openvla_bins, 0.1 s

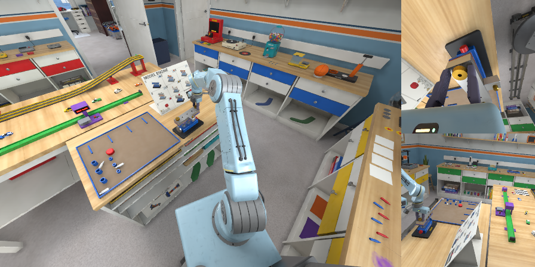R -22 -177 901, 0 66 75, 59 60 -53, 33. Base. Camera 696, 0 -66 -75

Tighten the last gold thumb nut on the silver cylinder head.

128 127 130 128 104 101 68 128 128 128
